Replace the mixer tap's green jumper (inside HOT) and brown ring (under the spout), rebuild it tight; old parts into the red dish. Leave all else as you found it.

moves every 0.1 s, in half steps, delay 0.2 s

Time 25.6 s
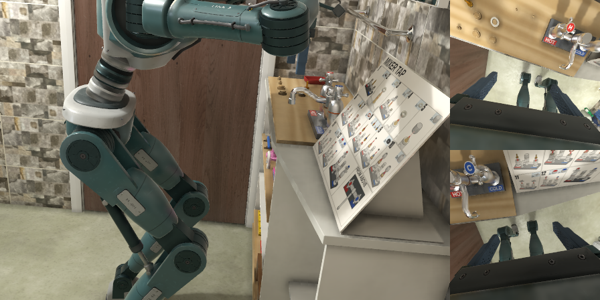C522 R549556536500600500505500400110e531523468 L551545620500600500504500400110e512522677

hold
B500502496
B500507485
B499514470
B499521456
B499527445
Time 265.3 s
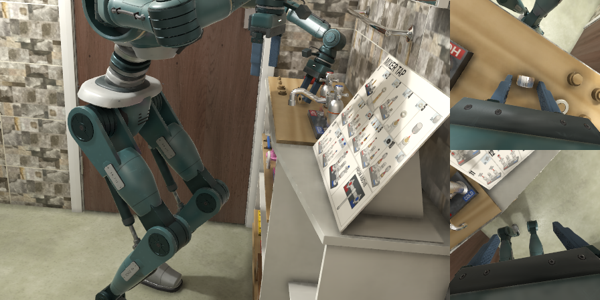C522 R529556525500600500458500409110e481523472 L575604637460591489473500596052e545529693

hold
L500500500500500500469
hold
hold
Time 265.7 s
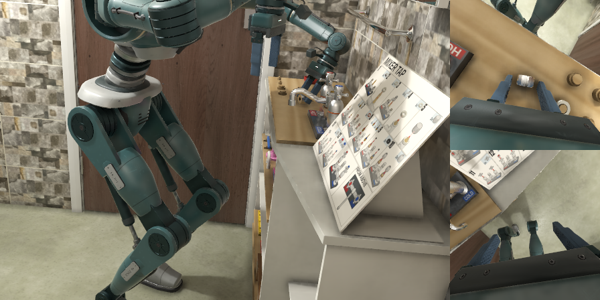C522 R529556525500600500458500409110e481523473 L575604637454588487473500596052e547530691

hold
hold
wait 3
L500492500504500483500
L501484502508500469500
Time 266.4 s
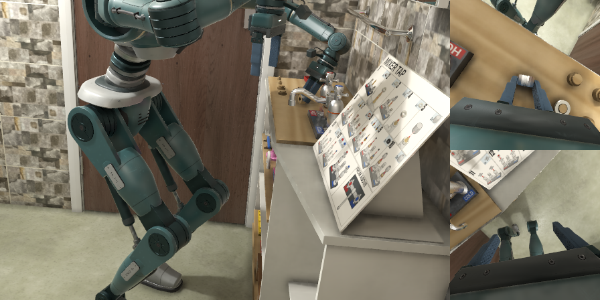C522 R529556525500600500458500409110e481523473 L575604637454588487473500596032e547530691

L501482502510500463500
L501488502512500464500
L501492502510500465500
L501496502509500464500
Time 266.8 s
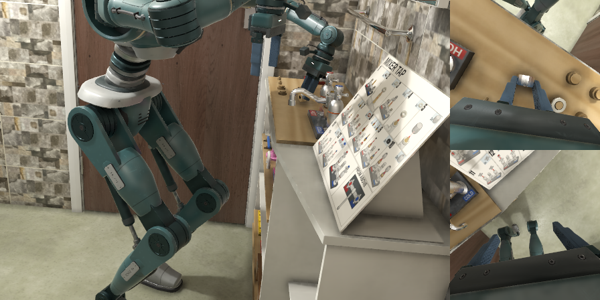C522 R529556525500600500458500409110e481523473 L575602637471595492473500596032e543528696

L501496502510500463500
L501498502512500464500
L501500502512500464500
L500502503512500464500
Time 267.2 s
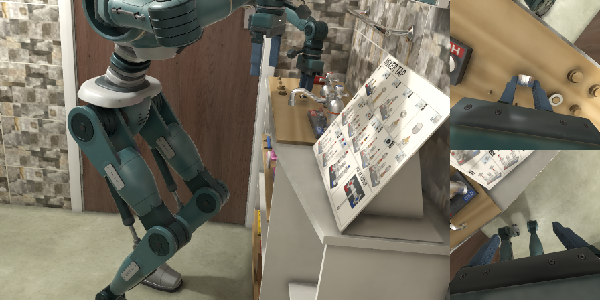C522 R529556525500600500458500409110e481523473 L576601638498600499473501596032e538527700

L500500503512500464500
L500500503512500464500
L500502503510500463500
L501502502510500463500
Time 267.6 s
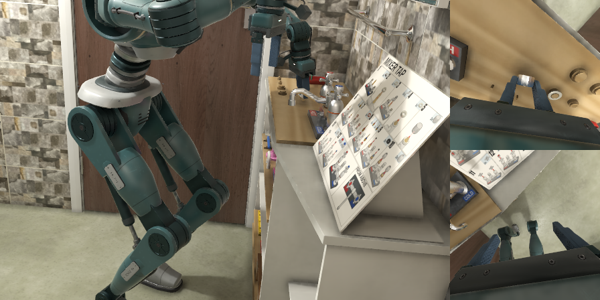C522 R529556525500600500458500409110e481523473 L576601638525597507473500596032e536528702

L501502502512500464500
L501502502512500464500e518508485
L501502502510502463500
L501502502510502463500
